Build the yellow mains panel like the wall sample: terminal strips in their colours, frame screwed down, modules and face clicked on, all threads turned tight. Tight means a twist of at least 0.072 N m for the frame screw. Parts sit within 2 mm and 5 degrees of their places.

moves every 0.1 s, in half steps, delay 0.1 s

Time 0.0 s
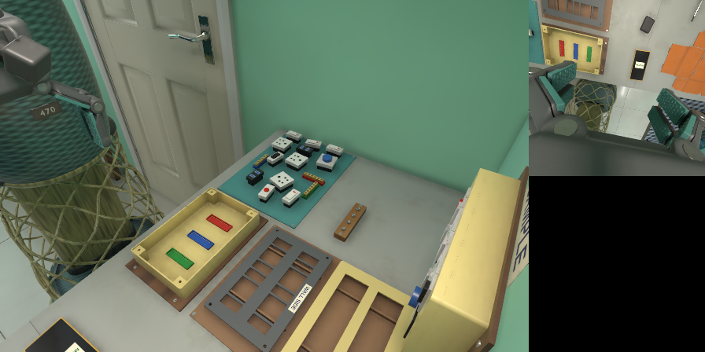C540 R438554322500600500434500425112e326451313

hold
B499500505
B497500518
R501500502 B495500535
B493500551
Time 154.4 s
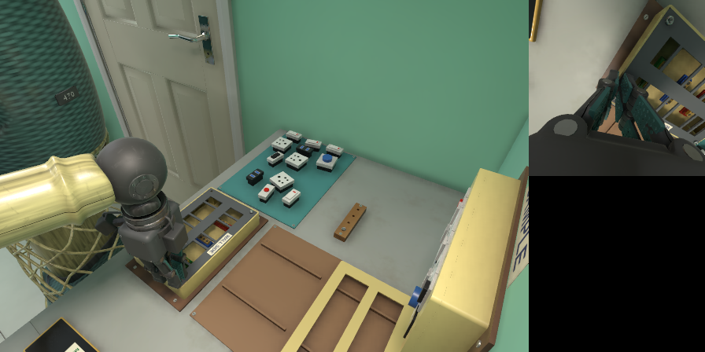C540 R455622332498600501543500590007e357549265

R510504511500602500500e510504503
R512502509500602500500e512500503
R513502507500604500500e512502503
R515502504500604500500e510506503
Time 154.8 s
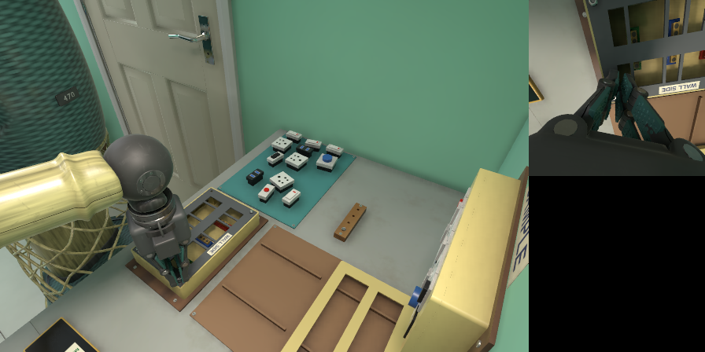C540 R457622334499600502593500536007e359549265

R516502502500606500500e510498503
R515502498501606498500e504500501
R516502496501606498500e506502502
R514502493501606498500e504504501
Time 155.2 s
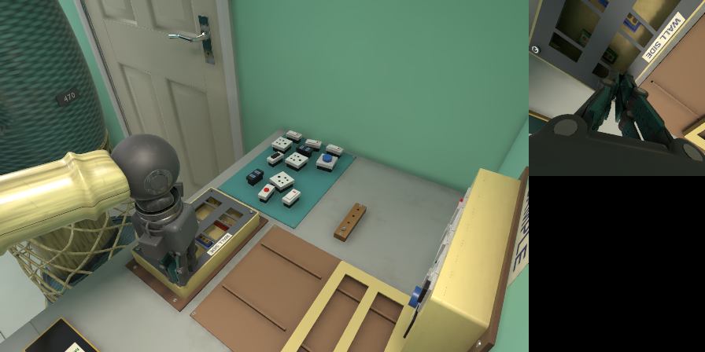C540 R460622334501600502592500460007e361549266

R513502491501604498500e500500500
R509502488501604498500e496500499
R507502487501606498500e496504499
R504502485501606498500e494504498
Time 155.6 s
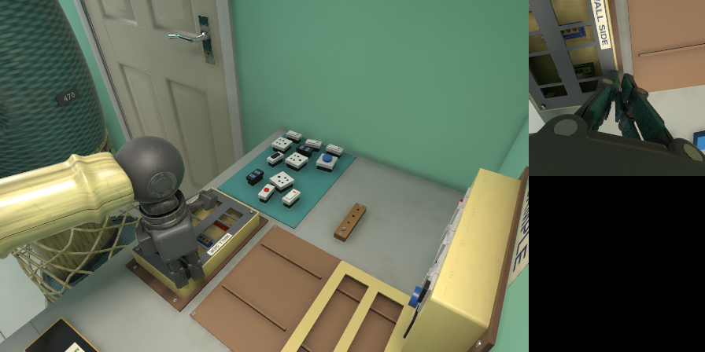C540 R462622332502600501547500412007e362549266

R502502486501606498500e492500498
R498502485499606498500e490502497
R495502486499604498500e488504497
R493502488499604498500e488500497
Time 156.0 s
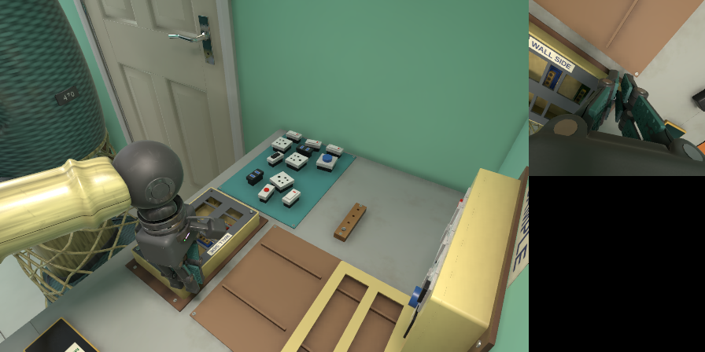C540 R463622329502600500461500408007e361549266

R490502489498604499500e492502498
R488502491498604499500e490504497
R487502493498606499500e490504497
R485502496498606499500e490502497
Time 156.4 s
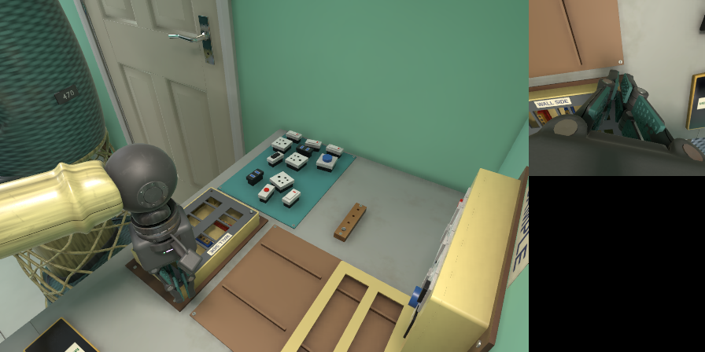C540 R461622327501600498412500452007e358549265

R486502498498604499500e492502498
R487502501498592499500e494502498
R489502501499574502500e496502499
R493504502499546502500
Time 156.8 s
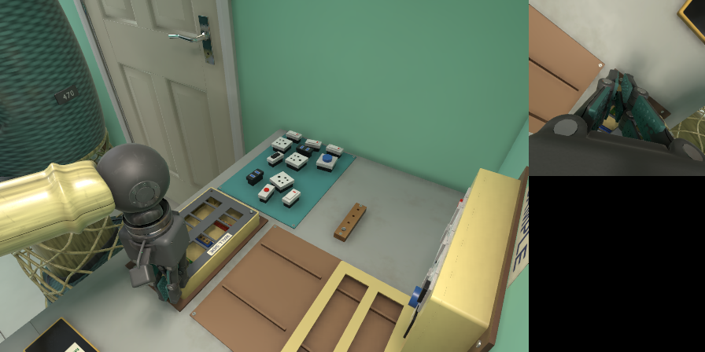C540 R457622326500600497405501531008e356550265

hold
R499504502500504500500
hold
R500502500500500500510
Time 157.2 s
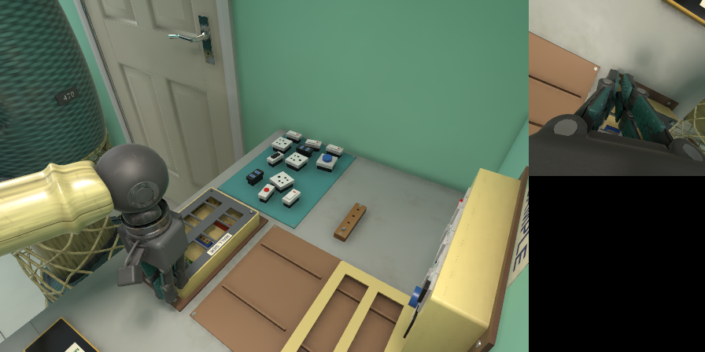C540 R457622326499600498410500544007e356550265

R500502500500500500508
hold
R499504502
R499504502498498501500
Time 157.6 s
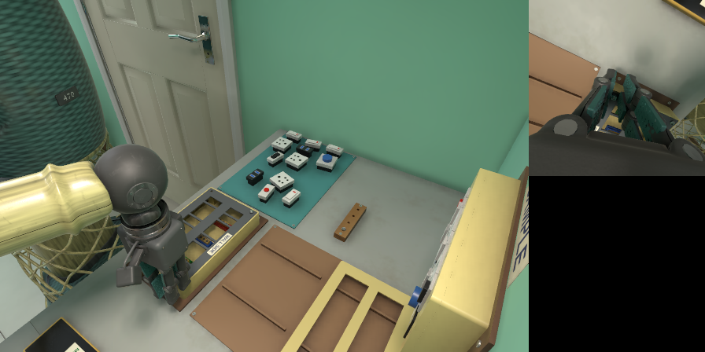C540 R457622326500600498410500545015e355550264

R502500501498482501500
R506498500499460502500
R510498501500436500500e506498502
R512496501500414500500e508502502
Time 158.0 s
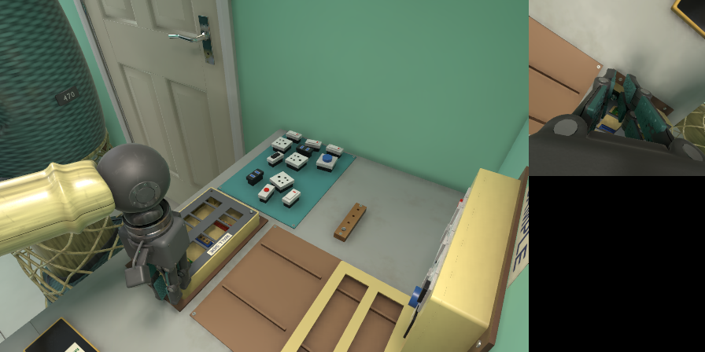C540 R458622326499600498404500526016e356549265

R512500501500414500500e508502502
R512504503500432500484e510500503
R506506502500458500500e504502501
R502504501500482500500
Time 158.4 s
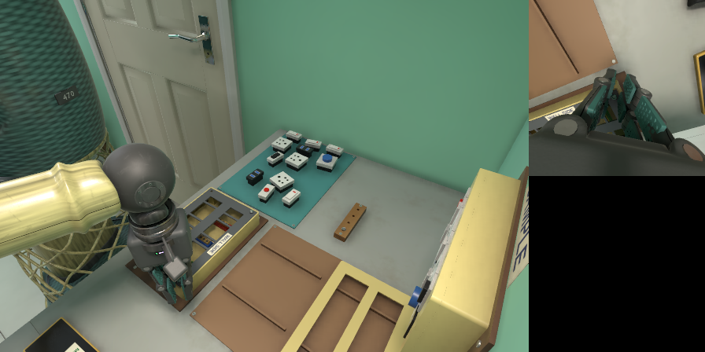C540 R460622326501600498404500471011e358549265

hold
hold
R498502499498514499500
R494502498498536499500
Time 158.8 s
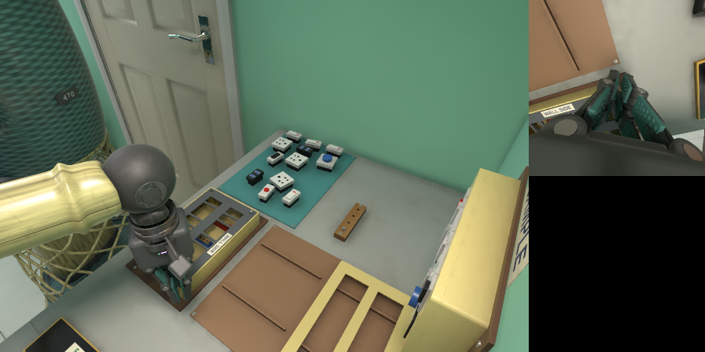C540 R460622326501600498405500468007e358549265

R492504498500562500500e494502498
R488504499500586500500e492504498
R487504501500588500500e492508498
R489502503499574502500e496504499
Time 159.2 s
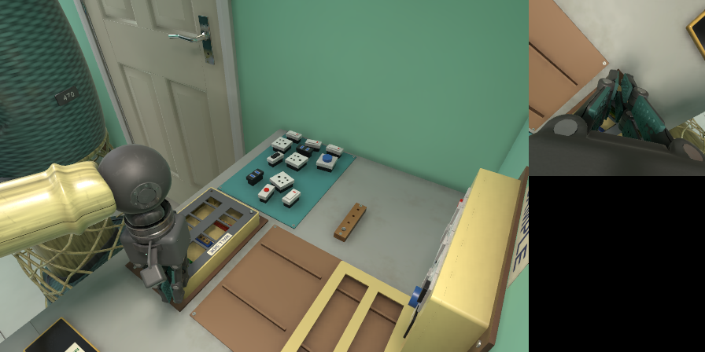C540 R458622326500600498401500516008e357549265

R493502504499548502500e500500500
R497504503498524499500
hold
hold
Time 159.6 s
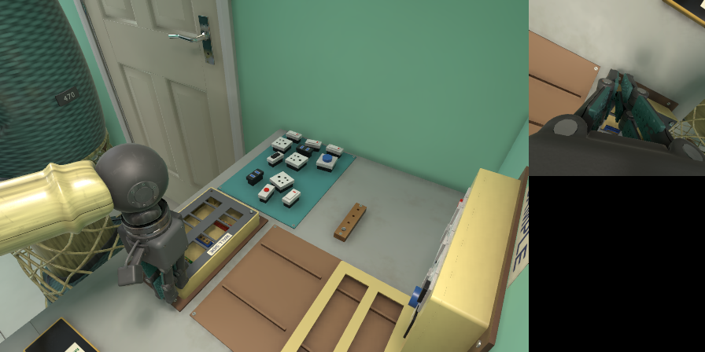C540 R457622326499600498410500543008e356550265

R500504500499502502510
R500504500499502502508
hold
R499504502
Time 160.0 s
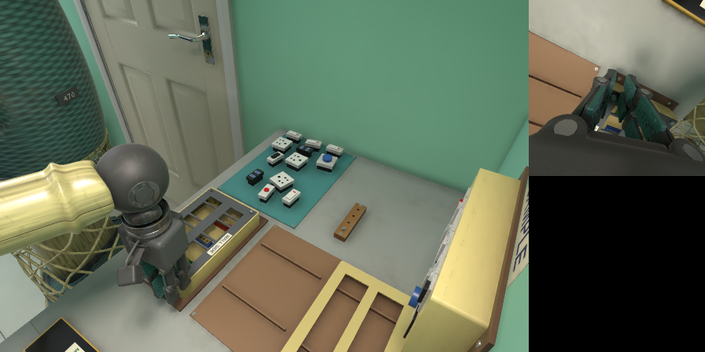C540 R457622326499600498410500544015e356550265

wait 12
R499504502500500500500
hold
hold
hold
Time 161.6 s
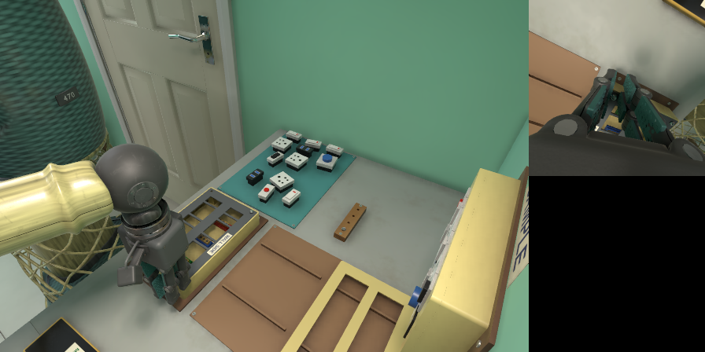C540 R457622326499600498410500543016e356550265

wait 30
R499502502499498502500
R502500501499480502500
R506496500500456500500
R510496501500430500500e508502502
R512498501500412500500e510504503
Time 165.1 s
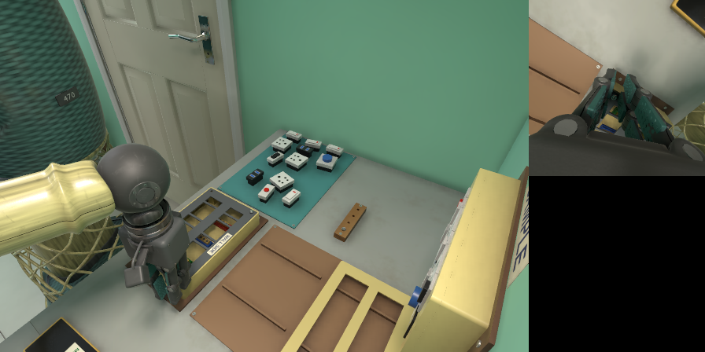C540 R457622326499600498404500528016e356549265

R512504501500420500500e508502502
R508508502498440499484e506502502
R504504501498466499500
R502504501500488500500
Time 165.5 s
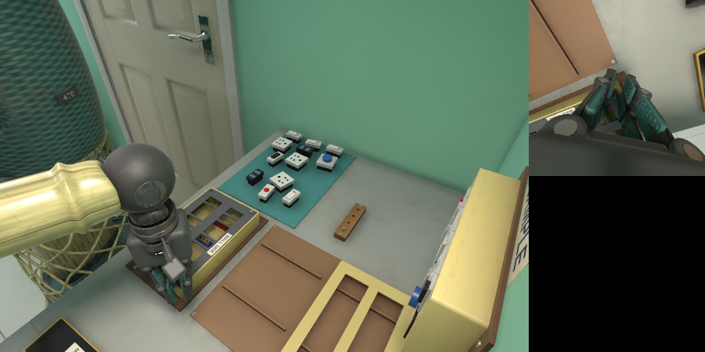C540 R460622326501600498403500477015e358550265

hold
R500504500500502500500
R498504499500520500500
R494504498500544500500
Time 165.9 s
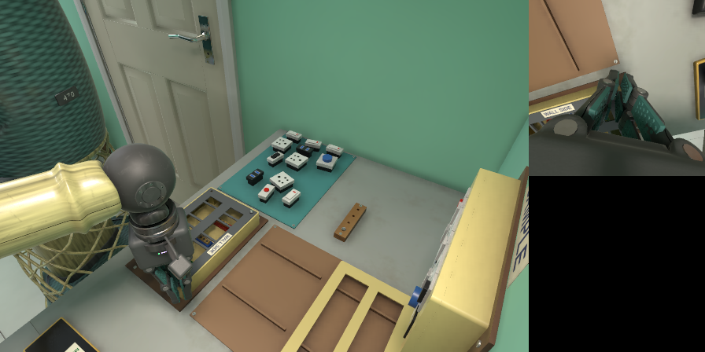C540 R460622326501600498406500467007e358549265

R490502499498570499500e494502498
R487504501498590499500e494506498
R487504501500584500500e492506498
R491504502500568500500e496504499
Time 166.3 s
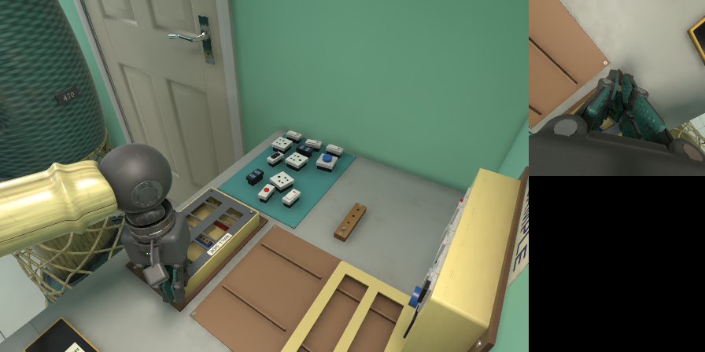C540 R458622326500600497401500513008e357550265

R495504503499542502500
hold
hold
R499504502500502500510
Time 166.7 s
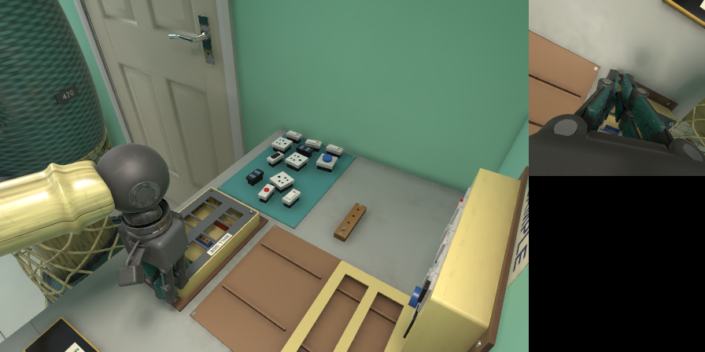C540 R457622326499600498410500543008e356550265

R499504502500502500509
hold
hold
hold
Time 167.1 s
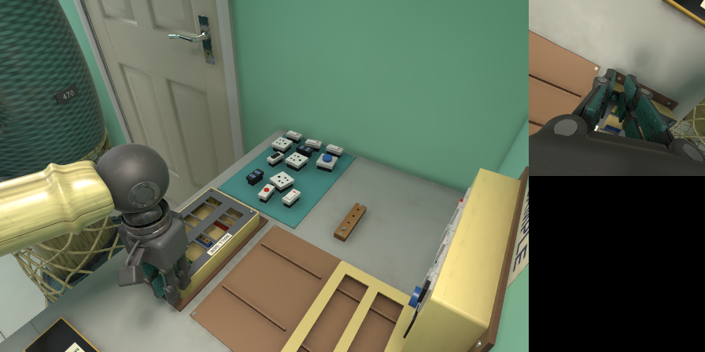C540 R457622326499600498410500543017e356550265

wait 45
R499502502
R499492502
R501478502
R524472512500478500500
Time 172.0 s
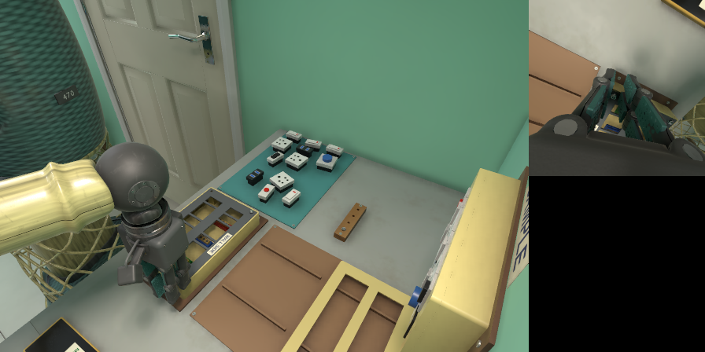C540 R457621326499600498410500543017e356550265

R553476526500446500500e556492515
R579486539499424502500e583494524
R588496543499412502500e593498530
R593496547500406500500e594498535
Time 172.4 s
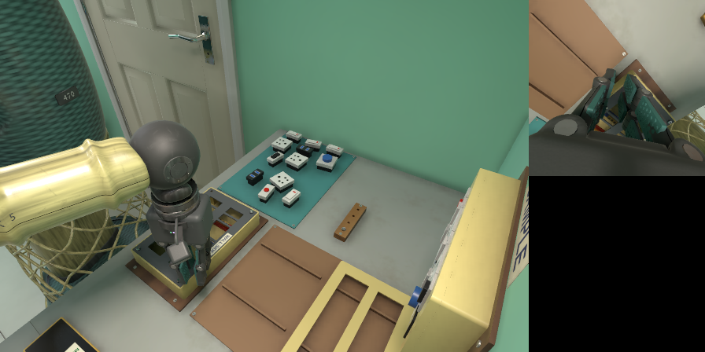C540 R469617332499600498400499502017e367547267

R593498547500404500500e591498538
R595500547500404500500e594500545
R595500547500404500500e587504545
R595498547500404500500e584504549
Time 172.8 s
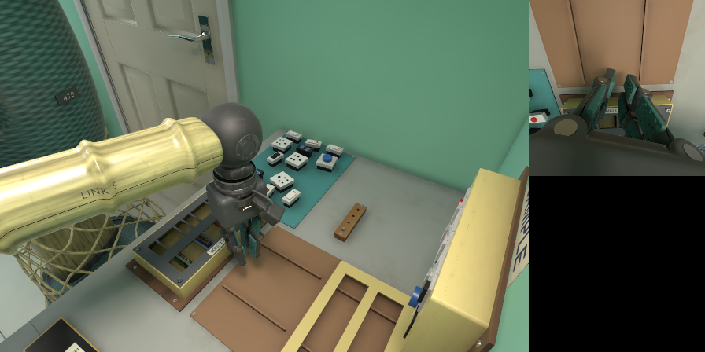C540 R487617341499600498418498443017e388547276

R594498545500404500500e582502552
R594502545502404501500e579504556
R595500547502404499500e578504559
R591498546501406498500e577508563
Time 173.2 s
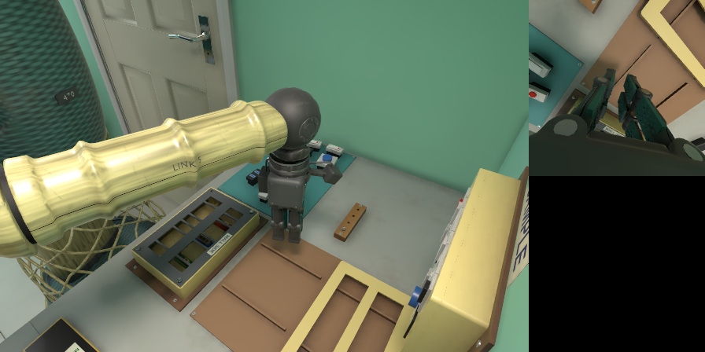C540 R508617351499600499477499403017e406548288

R590498544501408498500e570506564
R590500544500410500500e569504569
R590500544500410500500e569504576
R577512537501420498500e559514567
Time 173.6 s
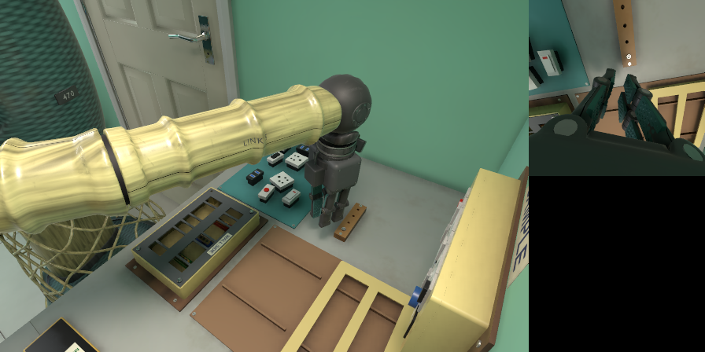C540 R530617362499600500552500414017e423549303

R559526528501438498500e542520552
R535538515499464498500e525526531
R515540506499486498500e509520513
R502526499e500510500
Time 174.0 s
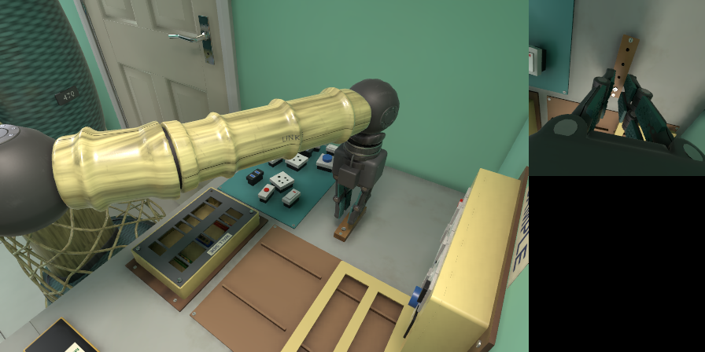C540 R540621367499600500580501440017e433553315

R498510499e499504498
Re501504496
hold
R500500500
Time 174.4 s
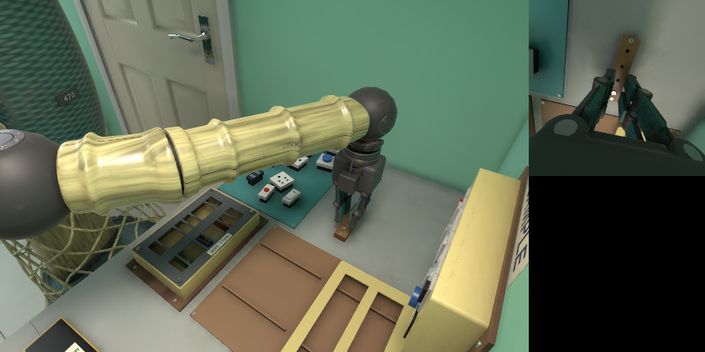C540 R541625367500600500580500440017e433555315

R500506500
R500514500
R500520500
R498520499
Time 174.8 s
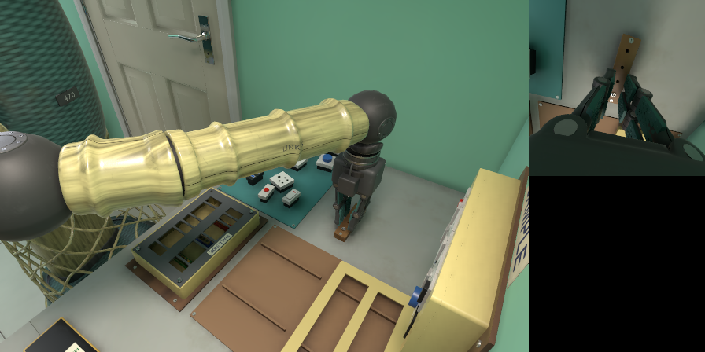C540 R541627367500600500580500440017e433555315

R498512499
R500504500
R500502500500500500483
hold
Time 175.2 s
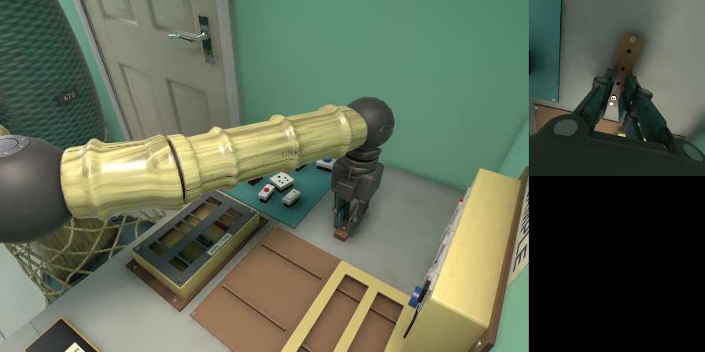C540 R541629367500600500580500440017e433556315

hold
hold
R502500501
hold
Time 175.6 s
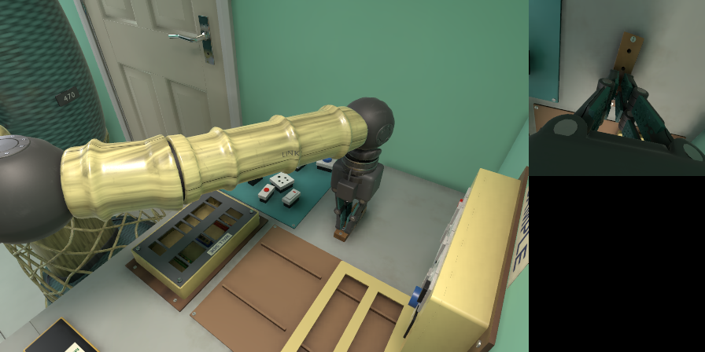C540 R541629367500600500580500440008e433556315

hold
R500498500
R500484500
R498466501
R495446503e497478495
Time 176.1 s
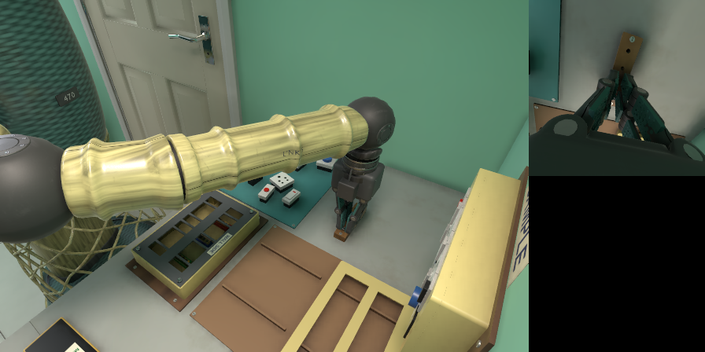C540 R541628367500600500580500440008e433555315

R489438503500494500500e492478490
R474442506500476500500e485476479
R454456509499452502500e476474471
R432474515499426502500e464484457
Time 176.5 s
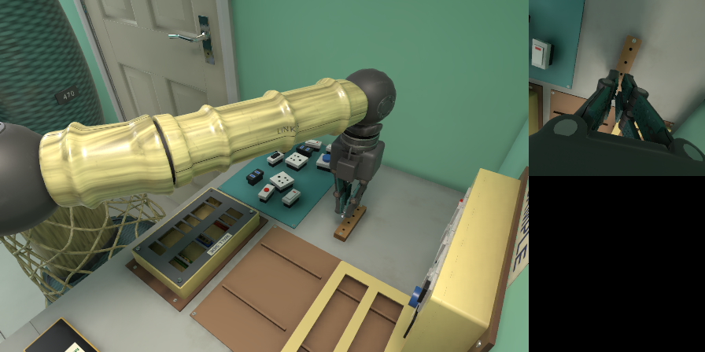C540 R538616368500600500585499447008e431550312

R412492521501406502500e457496450
R403496522501398502500e455498449
R401500524501396502500e453500451
R401502524499396502500e456502455
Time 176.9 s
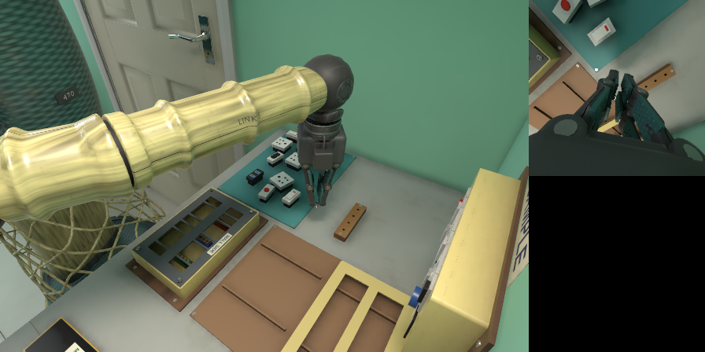C540 R521612372501600500600499509008e422548302

R399502523499396502500e455504457
R399500523501396502500e458500462
R401500522501396504500e460502465
R401502524499396504500e461500467
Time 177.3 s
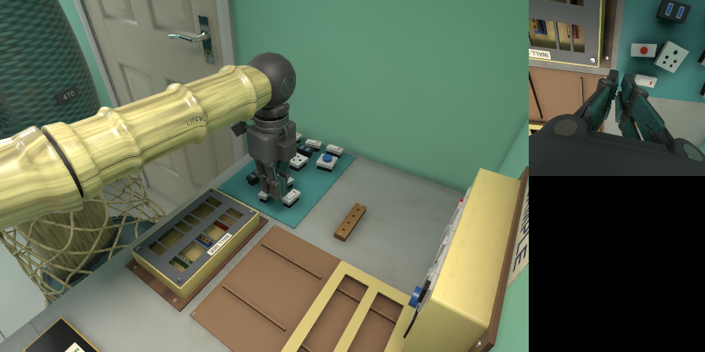C540 R499612377501600500565499576008e413548293

R399504523499396502500e460498469
R399502523501396502500e462500472
R401500524501398504500e469504477
R407504523499402504500e474506481
